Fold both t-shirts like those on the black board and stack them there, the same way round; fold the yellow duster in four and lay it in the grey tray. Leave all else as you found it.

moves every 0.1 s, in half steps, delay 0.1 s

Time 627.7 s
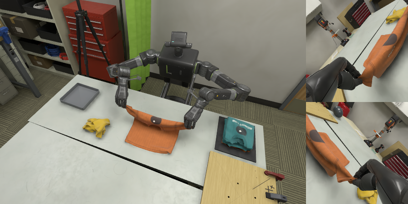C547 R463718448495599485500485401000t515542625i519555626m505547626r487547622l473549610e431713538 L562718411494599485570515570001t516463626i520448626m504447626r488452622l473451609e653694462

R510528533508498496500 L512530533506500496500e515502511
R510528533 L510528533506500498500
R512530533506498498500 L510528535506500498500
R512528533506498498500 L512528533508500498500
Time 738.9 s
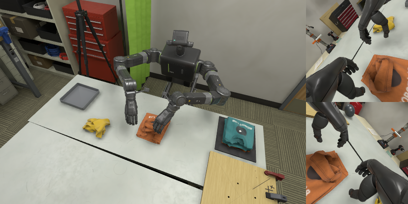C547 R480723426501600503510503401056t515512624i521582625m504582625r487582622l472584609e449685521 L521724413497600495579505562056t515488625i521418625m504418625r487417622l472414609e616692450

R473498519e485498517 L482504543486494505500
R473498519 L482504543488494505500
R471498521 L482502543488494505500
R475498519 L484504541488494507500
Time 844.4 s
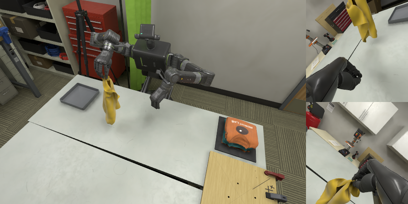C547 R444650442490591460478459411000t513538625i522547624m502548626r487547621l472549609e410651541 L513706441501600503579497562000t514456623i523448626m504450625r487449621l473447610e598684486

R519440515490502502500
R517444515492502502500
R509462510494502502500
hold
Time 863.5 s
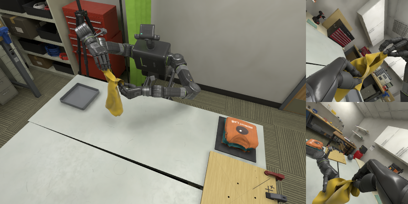C547 R448639445527591468559458431000t512538625i522546624m502548626r487547621l472549609e415657533 L461672449420497560560500580000t515461625i522450626m507452626r487453621l472451609e577706476

R504516534502490502500 L520474493469496484500e508456500
R506516536502490502500 L518474493469496484500
R506516534502490502500 L518478493471498485500
R506516534502490502500 L520474493469498482500
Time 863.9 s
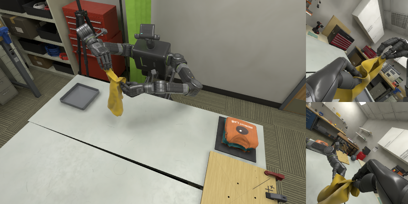C547 R449642451528591471564459434000t512538625i522546624m502548626r487547621l472549609e409660535 L464669447419517557558510580000t515461625i522450626m507452626r487453621l472451609e579699476

R506514534502490502500 L520474495469496482500
R506516534502490502500 L518474495469496484500
R506516534502490502500 L518476495471498485500
R506516534502490502500e480516509 L518476493469498484500
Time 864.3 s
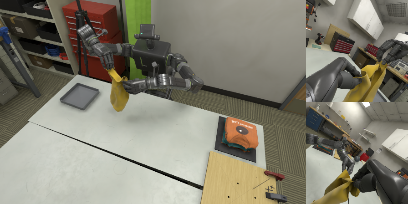C547 R450646458528592474568461438000t512538625i522546624m502548626r487547621l472549609e404664536 L468665446421537549559521578000t515460625i522450626m507452626r487453621l472451609e579692477

R506516534502490502500e479512511 L518476495469496482500
R506516534502490502500 L518476497469496482500
R506516534502490502500 L518474497469496484500
R506518534502490502500 L518476495469498484500
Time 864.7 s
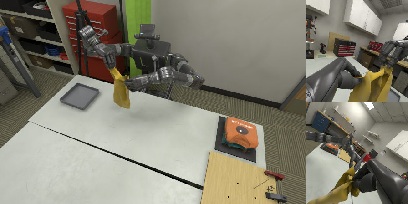C547 R451649464529593476573463442000t512538625i522546624m502548626r487547621l472549609e400666539 L472661444425554538560530574000t515460625i522450626m507452626r487453621l472451609e580686478

R506516532502490502500 L516478495471498485500
R506516532502490502500 L516478495471498485500
R506514534502490502500 L518476497469496484500
R506514532502490500500 L518478497471496485500
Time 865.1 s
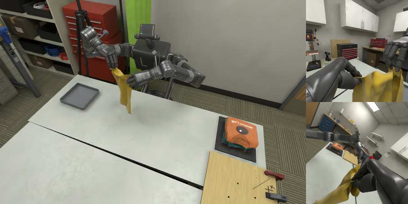C547 R453653470529594479577465447000t512538625i522546624m502548626r487547621l472549609e396670540 L475658441431568524562538568000t515460625i522450626m507452626r487453621l472451609e580680479

R505508522502494500500 L512484501481498489500e500476506
hold
hold
hold
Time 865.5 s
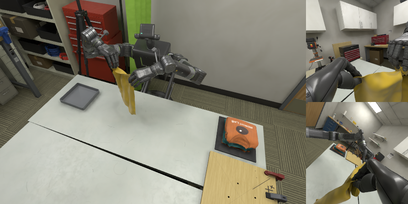C547 R453655473529594481579465449000t512538625i522546624m502548626r487547621l472549609e394672541 L478656441435575515564542564000t515460625i522450626m507452626r487453621l472451609e581676480

hold
R500498504
hold
hold
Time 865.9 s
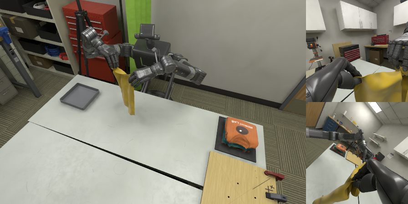C547 R453655473529594481579466449000t512538625i522546624m502548626r487547621l472549609e394672541 L478656441435574515564542565000t515460625i522450626m507452626r487453621l472451609e581676480

hold
hold
hold
hold
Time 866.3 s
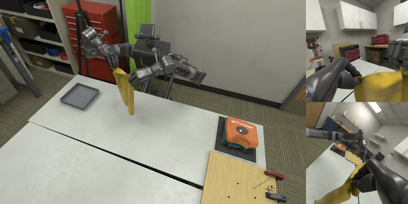C547 R453655473529594481579466449000t512538625i522546624m502548626r487547621l472549609e394672541 L478656441435574515564542565000t515460625i522450626m507452626r487453621l472451609e581676480

hold
hold
hold
hold
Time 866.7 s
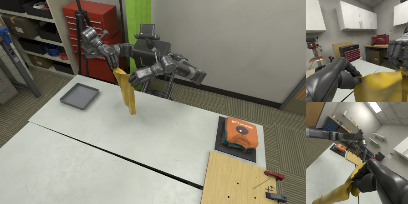C547 R453655473529594481579466449000t512538625i522546624m502548626r487547621l472549609e394672541 L478656441435574516564542565000t515460625i522450626m507452626r487453621l472451609e581676480

hold
hold
hold
hold
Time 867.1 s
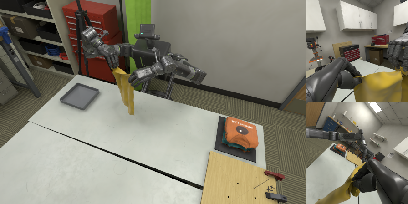C547 R453655473529594481579466449000t512538625i522546624m502548626r487547621l472549609e394672541 L478656441435574516564542565000t515460625i522450626m507452626r487453621l472451609e581676480

hold
hold
hold
hold
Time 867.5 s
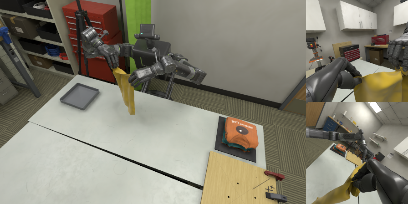C547 R453655473529594481579466449000t512538625i522546624m502548626r487547621l472549609e394672541 L478656441435574516564542565000t515460625i522450626m507452626r487453621l472451609e581676480

hold
hold
hold
hold
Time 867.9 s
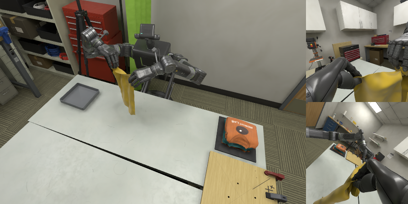C547 R453655473529594481579466449000t512538625i522546624m502548626r487547621l472549609e394672541 L478656441435574516564542565000t515460625i522450626m507452626r487453621l472451609e581676480

hold
hold
hold
hold
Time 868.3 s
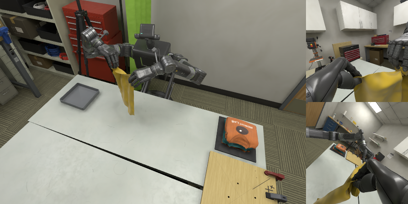C547 R453655473529594481579466449000t512538625i522546624m502548626r487547621l472549609e394672541 L478656441435574516564542565000t515460625i522450626m507452626r487453621l472451609e581676480

hold
hold
hold
hold
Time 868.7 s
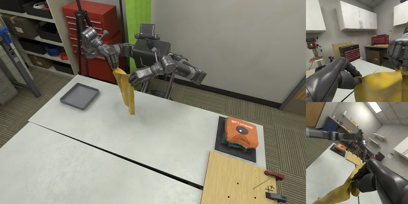C547 R453655473529594481579466449000t512538625i522546624m502548626r487547621l472549609e394672541 L478656441435574516564542565000t515460625i522450626m507452626r487453621l472451609e581676480

hold
hold
hold
hold
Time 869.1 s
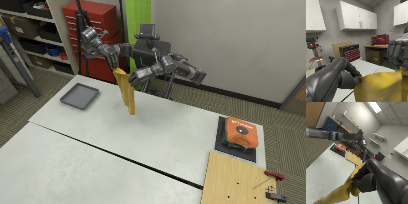C547 R453655473529594481579466449000t512538625i522546624m502548626r487547621l472549609e394672541 L478656441435574516564542565000t515460625i522450626m507452626r487453621l472451609e581676480

hold
hold
hold
hold
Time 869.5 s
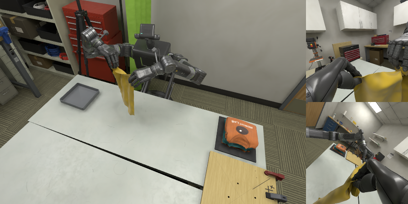C547 R453655473529594481579466449000t512538625i522546624m502548626r487547621l472549609e394672541 L478656441435574516564542565000t515460625i522450626m507452626r487453621l472451609e581676480

hold
hold
Rm501506500r501506500l499505500
hold
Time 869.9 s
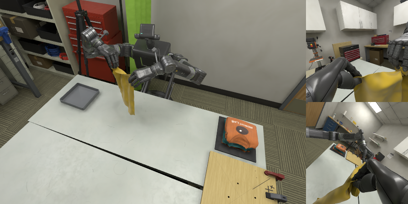C547 R453655473529594481579466449000t512539625i522546624m502549626r487547621l472549609e394672541 L478656441435574516564542565000t515460625i522450626m507452626r487453621l472451609e581676480

Rm501507500r501506500l499505500
Rm502507500r501506500l500506500
Ri497484492m502506500r500506500l500506500
Rt510525487m501506499r500506499l500507500
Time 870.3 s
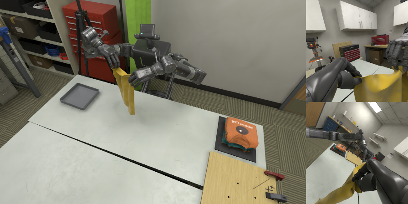C547 R453655473529594481579466449000t508550621i521544624m503563627r488556621l471556609e394672541 L478656441435574516564542565000t515460625i522450626m507452626r487453621l472451609e581676480

Rm500506499r500507500l500508501
Rm500505499r500508500l500509501
Rm500502498r499509501l500509500
Rr499508501l501508499
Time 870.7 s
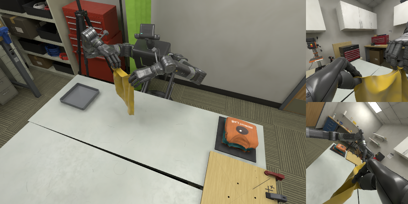C547 R453655473529594481579466449000t510559616i520540622m504572627r488565621l471566610e394672541 L478656441435574516564542565000t515460625i522450626m507452626r487453621l472451609e581676480

Rl501506499
hold
hold
Rr500501500
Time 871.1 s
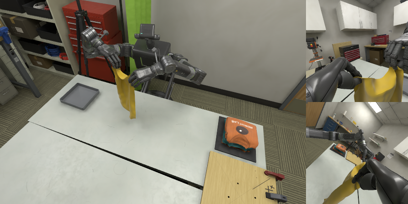C547 R453655473529594481579466449000t510560616i520540622m504572625r487571622l472573609e394672541 L478656441435574516564542565000t515460625i522450626m507452626r487453621l472451609e581676480

hold
hold
hold
hold
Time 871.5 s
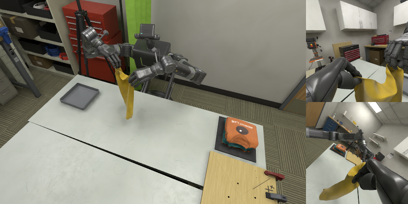C547 R453655473529594481579466449000t510560616i520540622m504572625r487572622l472574609e394672541 L478656441435574516564542565000t515460625i522450626m507452626r487453621l472451609e581676480

hold
hold
hold
hold
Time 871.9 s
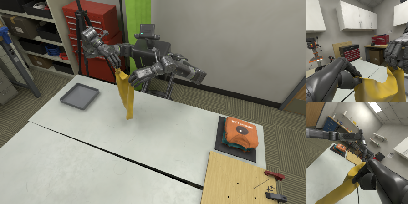C547 R453655473529594481579466449000t510560616i520540622m504572625r487572622l472574609e394672541 L478656441435574516564542565000t515460625i522450626m507452626r487453621l472451609e581676480

hold
hold
hold
hold
